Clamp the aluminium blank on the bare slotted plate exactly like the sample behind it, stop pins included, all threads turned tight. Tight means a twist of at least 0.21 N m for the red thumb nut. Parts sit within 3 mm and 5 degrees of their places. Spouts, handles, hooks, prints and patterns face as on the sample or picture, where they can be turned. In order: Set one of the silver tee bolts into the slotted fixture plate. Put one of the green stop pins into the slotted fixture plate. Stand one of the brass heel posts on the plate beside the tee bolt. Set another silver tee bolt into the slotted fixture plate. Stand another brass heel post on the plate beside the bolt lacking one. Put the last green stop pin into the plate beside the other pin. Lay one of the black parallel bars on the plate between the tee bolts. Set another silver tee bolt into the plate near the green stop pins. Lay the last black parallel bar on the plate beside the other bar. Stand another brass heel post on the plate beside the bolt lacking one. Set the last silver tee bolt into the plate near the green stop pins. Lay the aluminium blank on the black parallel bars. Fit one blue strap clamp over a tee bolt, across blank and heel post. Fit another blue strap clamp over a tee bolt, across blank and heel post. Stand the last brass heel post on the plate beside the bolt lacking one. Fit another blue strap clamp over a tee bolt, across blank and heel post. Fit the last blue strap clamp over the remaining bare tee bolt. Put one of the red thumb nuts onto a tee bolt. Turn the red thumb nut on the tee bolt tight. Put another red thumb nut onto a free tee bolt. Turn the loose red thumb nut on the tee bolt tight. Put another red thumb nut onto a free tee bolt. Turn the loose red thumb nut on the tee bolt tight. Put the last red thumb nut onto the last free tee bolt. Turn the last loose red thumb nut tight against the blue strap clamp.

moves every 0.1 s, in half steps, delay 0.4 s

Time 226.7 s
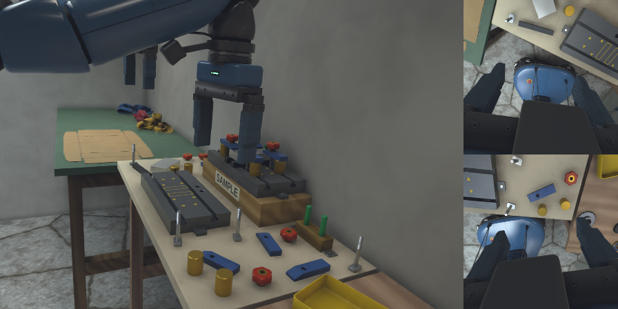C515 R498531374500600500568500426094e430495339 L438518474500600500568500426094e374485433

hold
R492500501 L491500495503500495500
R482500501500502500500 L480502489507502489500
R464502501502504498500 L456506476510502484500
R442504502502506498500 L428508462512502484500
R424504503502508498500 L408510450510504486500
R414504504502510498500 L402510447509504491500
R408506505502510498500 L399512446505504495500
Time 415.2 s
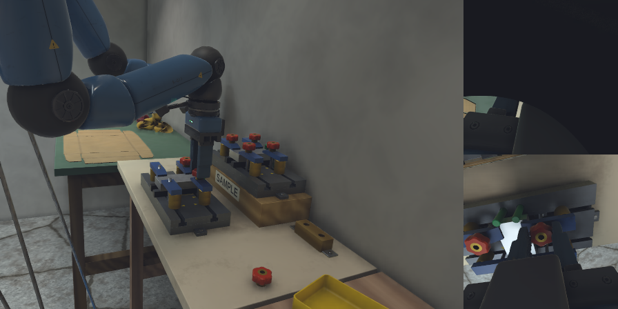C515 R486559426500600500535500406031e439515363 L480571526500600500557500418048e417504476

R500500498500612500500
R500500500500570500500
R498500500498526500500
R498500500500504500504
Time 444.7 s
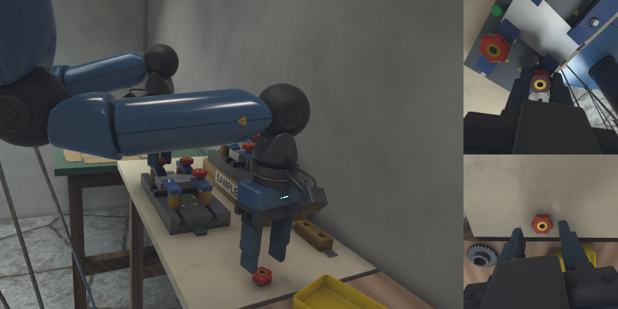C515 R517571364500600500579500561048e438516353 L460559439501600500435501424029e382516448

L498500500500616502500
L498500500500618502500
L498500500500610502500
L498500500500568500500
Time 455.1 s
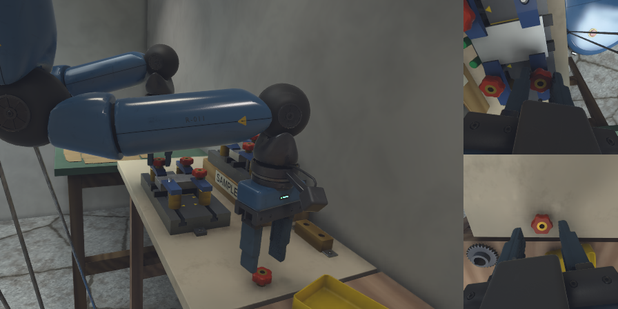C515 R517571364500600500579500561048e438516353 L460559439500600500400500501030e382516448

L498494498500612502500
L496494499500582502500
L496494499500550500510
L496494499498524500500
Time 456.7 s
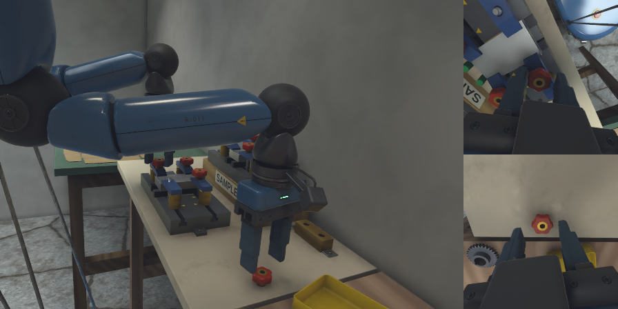C515 R517571364500600500579500561048e438516353 L460559439500600500401500512040e382516447

L500500500500384500500
L500500500500386500500
L500500500500386500500
L500500500500386500500
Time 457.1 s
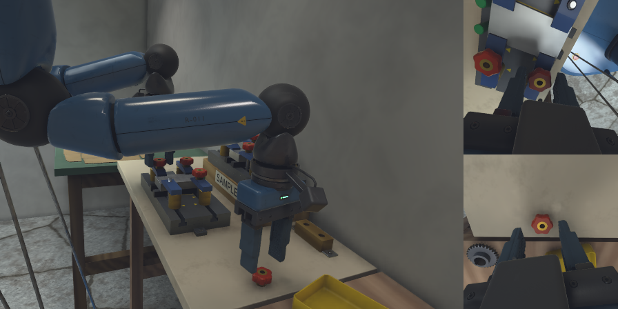C515 R517571364500600500579500561048e438516353 L460559439500600500427500431040e382516447

L500500498500384500500
L500500498500384500500
L500500500500386500500
L500500500500386500500
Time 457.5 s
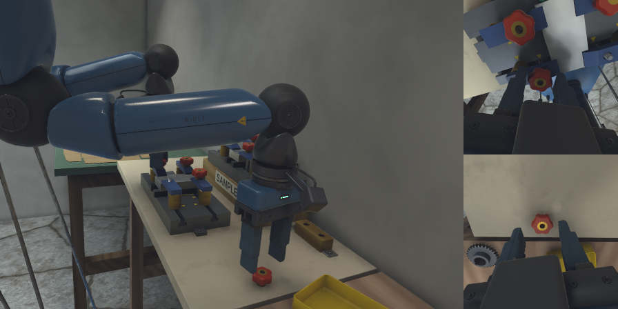C515 R517571364500600500579500561048e438516353 L460559439500600500506500400040e382516447

L500500500500384500500
L500500500500384500500
L500500500500386500500
L500500500500386500500
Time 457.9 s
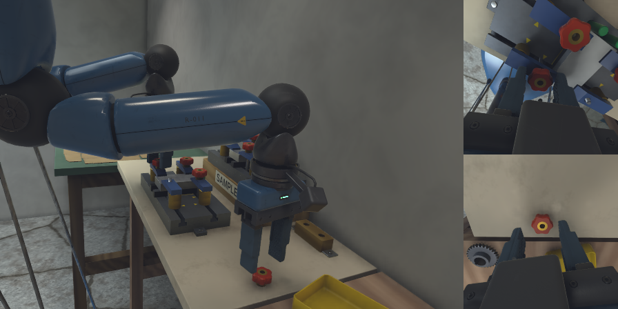C515 R517571364500600500579500561048e438516353 L460559439500600500581500441040e382516447

L500500500500384500500
L500500500502384500500
L500500500502392500460
L500500500500434498500
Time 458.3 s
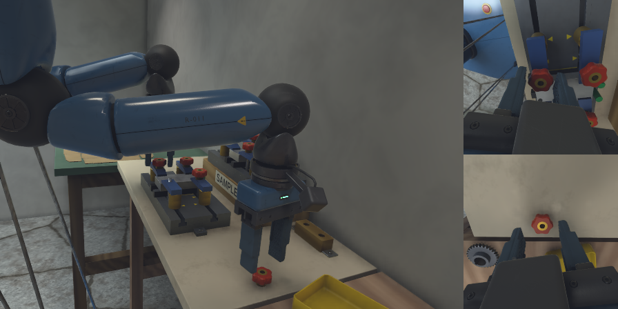C515 R517571364500600500579500561048e438516353 L460559439500600500599500514040e383516447

L500500500500474498500
L498500500500480500500
L498500500500474500500
L500496500500482500500
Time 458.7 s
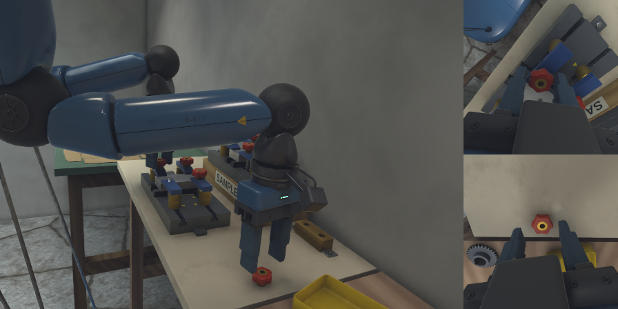C515 R517571364500600500579500561048e438516353 L460560439500600500554500584040e383516447

L500492500500502500500
L500492500500550500500
L500494500500596500500
L500494498500614500500
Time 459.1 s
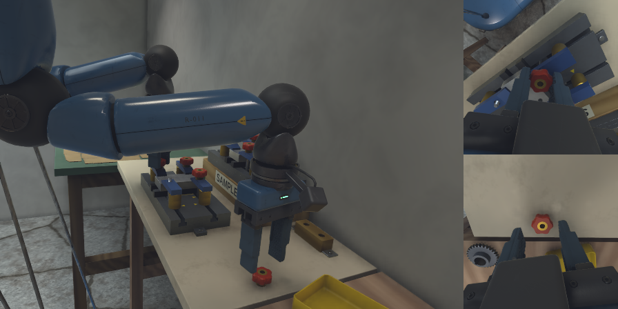C515 R517571364500600500579500561048e438516353 L460560439500600500535500594030e382516447

L500494498500616500500
L500494498500618500500
L500494498500618500500
L500494498498618500500
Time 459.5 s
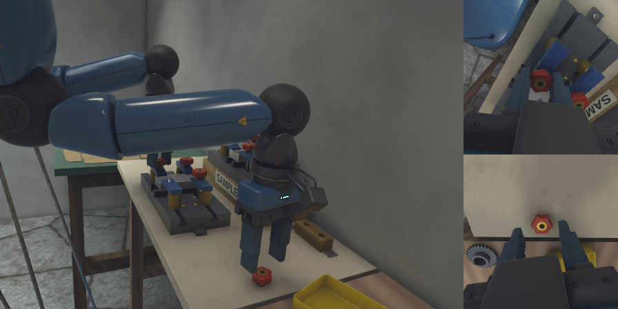C515 R517571364500600500579500561048e438516353 L460559439500600500573500568029e382516447

L500494498498616500500
L500494498498616500500
L500494498498618500500
L500494498498618500500
